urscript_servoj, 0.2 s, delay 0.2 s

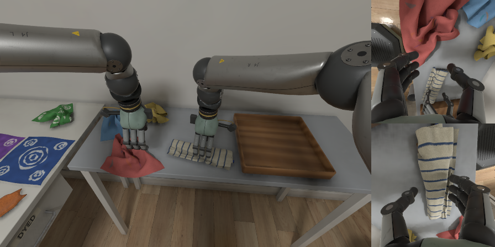R joints 109 3 -120 71 -69 27 -10, 604 -23 43, -1 0 -100, -98 20 1, 65, tips 0 -42 145, 23 40 147, 0 41 146, -23 41 147. L joints 123 35 -119 106 -70 14 -22, 560 195 116, 17 0 -99, 99 -1 17, 59, tips 0 39 145, 23 -37 147, 0 -37 146, -23 -38 147. Torso joints 615. Base. Camera 140 9 550, 75 7 -66, 9 -100 0
servoj([1.8969, 0.0476, -2.0930, 1.2418, -1.1977, 0.4738, -0.1741]) # right
rq_move(124) # right
set_thumb([0.000, -0.042, 0.145]) # right
set_index([0.023, 0.040, 0.147]) # right
set_middle([0.000, 0.041, 0.146]) # right
set_ring([-0.023, 0.041, 0.147]) # right
servoj([2.1448, 0.6123, -2.0797, 1.8586, -1.2265, 0.2380, -0.3783]) # left
rq_move(135) # left
set_thumb([0.000, 0.039, 0.145]) # left
set_index([0.023, -0.037, 0.147]) # left
set_middle([0.000, -0.037, 0.146]) # left
set_ring([-0.023, -0.038, 0.147]) # left
set_torso([0.615])
set_base([0.000, 0.000, 0.0000])

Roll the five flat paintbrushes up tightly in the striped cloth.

servoj([1.8626, 0.0429, -2.1007, 1.2349, -1.1768, 0.4456, -0.1686]) # right
rq_move(122) # right
set_thumb([0.000, -0.043, 0.145]) # right
set_index([0.023, 0.041, 0.147]) # right
set_middle([0.000, 0.041, 0.147]) # right
servoj([2.1475, 0.6220, -2.0804, 1.8668, -1.2289, 0.2338, -0.3757]) # left
rq_move(134) # left
set_thumb([0.000, 0.040, 0.145]) # left
set_index([0.023, -0.038, 0.147]) # left
set_middle([0.000, -0.038, 0.147]) # left
set_base([0.000, 0.000, 0.0001])
